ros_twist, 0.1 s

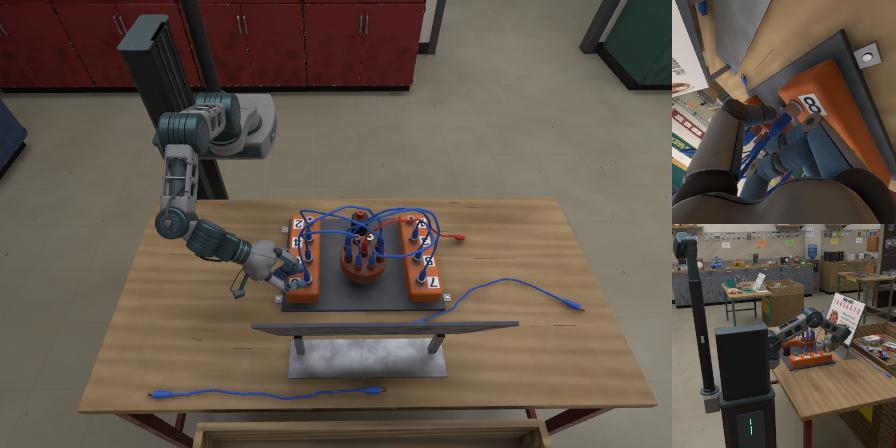R 304 -617 113, 78 0 -63, -10 99 -12, 27, tips 0 -26 158, -15 0 129, 0 20 157, 23 0 97. Base. Camera 399 -1142 990, 0 62 -78, 100 0 0

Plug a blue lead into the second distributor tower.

twist: {linear: {x: -0.117, y: 0.004, z: 0.010}, angular: {x: 0.61, y: -0.13, z: -0.61}}
gripper: {position: 0.027}
thumb: {thumb_x: 0.000, thumb_y: 0.000, thumb_z: 0.000}
index: {index_x: 0.000, index_y: 0.000, index_z: 0.000}
middle: {middle_x: 0.000, middle_y: 0.000, middle_z: 0.000}
ring: {ring_x: 0.000, ring_y: 0.000, ring_z: 0.000}
cmd_vel: {linear: {x: 0.000, y: 0.000}, angular: {z: 0.00}}
